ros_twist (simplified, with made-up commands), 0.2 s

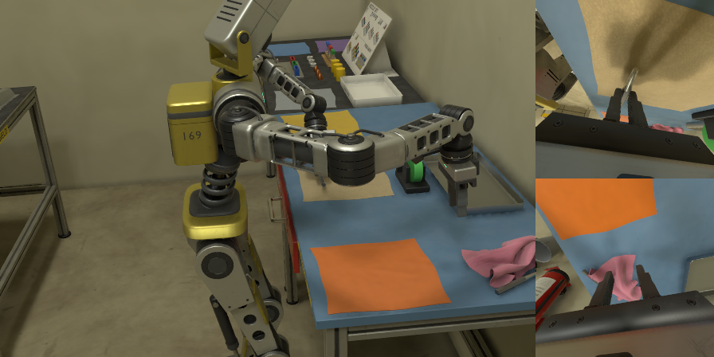R 521 -297 1021, 10 0 -99, 0 100 0, 40. L 275 149 918, -2 -62 -79, 100 -2 0, 13. Base. Camera 41 -1479 1713, 4 90 -44, 100 -8 -6

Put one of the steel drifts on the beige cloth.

right_twist: {linear: {x: 0.000, y: 0.000, z: 0.000}, angular: {x: 0.00, y: 0.00, z: 0.00}}
right_gripper: {position: 0.040}
left_twist: {linear: {x: 0.004, y: 0.000, z: -0.077}, angular: {x: 0.00, y: 0.00, z: 0.00}}
left_gripper: {position: 0.000}
cmd_vel: {linear: {x: 0.000, y: 0.000}, angular: {z: 0.00}}
